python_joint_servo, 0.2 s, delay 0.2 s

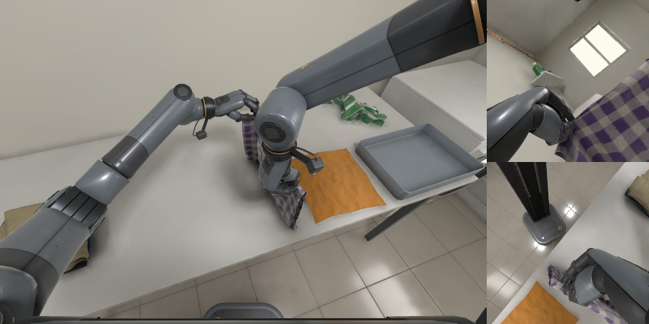R joints 127 49 -130 114 -65 52 137, 406 -125 1062, 23 -67 -71, -22 67 -71, 0, tips 16 46 121, 24 58 124, 6 58 124, -13 54 121. L joints 42 29 -30 80 109 -43 -62, 663 -33 1061, 22 -66 -72, -22 68 -70, 0, tips 17 -44 121, 24 -58 124, 6 -57 124, -13 -53 121. Torso joints 756. Base. Head 0 52. Camera 126 0 1504, 62 0 -78, 0 -100 0
right.servo_j([2.210, 0.850, -2.277, 1.994, -1.135, 0.911, 2.386])
right.gripper.move(0.000)
right.move_thumb(0.016, 0.046, 0.121)
right.move_index(0.024, 0.058, 0.124)
right.move_middle(0.006, 0.058, 0.124)
right.move_ring(-0.013, 0.054, 0.121)
left.servo_j([0.728, 0.506, -0.530, 1.392, 1.895, -0.758, -1.088])
left.gripper.move(0.000)
left.move_thumb(0.017, -0.044, 0.121)
left.move_index(0.024, -0.058, 0.124)
left.move_middle(0.006, -0.057, 0.124)
left.move_ring(-0.013, -0.053, 0.121)
torso.move(0.756)
base.move(0.000, 0.000, 0.000)
head.move(-0.001, 0.902)

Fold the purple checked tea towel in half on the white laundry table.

right.servo_j([2.177, 0.754, -2.226, 1.964, -1.133, 0.900, 2.468])
right.move_thumb(0.020, 0.065, 0.111)
right.move_index(0.024, 0.044, 0.118)
right.move_middle(0.006, 0.050, 0.120)
left.servo_j([0.663, 0.545, -0.491, 1.430, 1.923, -0.795, -1.127])
left.move_thumb(0.021, -0.064, 0.111)
left.move_index(0.023, -0.042, 0.118)
left.move_middle(0.006, -0.051, 0.121)
head.move(-0.003, 0.902)
